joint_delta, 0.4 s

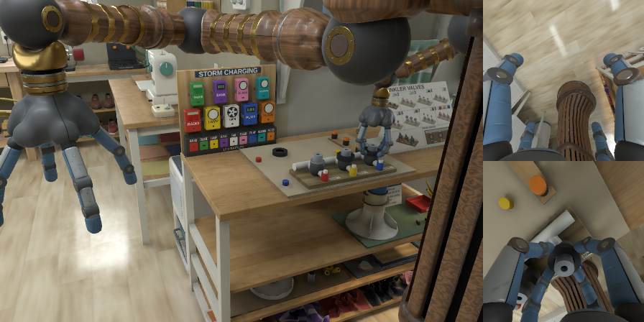R joints 89 94 -122 124 74 -61 -128, 435 -504 91, 0 0 -100, -97 24 0, 60, tips 0 -39 178, 41 0 179, 0 41 179, -39 0 179. L joints -5 88 84 123 -92 -96 61, 376 623 327, -1 0 -100, 100 -1 -1, 195, tips 0 110 179, 110 0 179, 0 -110 179, -110 0 179. Torso joints 377. Camera -231 768 639, 68 -60 -41, -66 -75 0

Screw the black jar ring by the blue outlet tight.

R526453534498483444879485t500508497i486500495m500487495r513499494 L500500501500501500500500
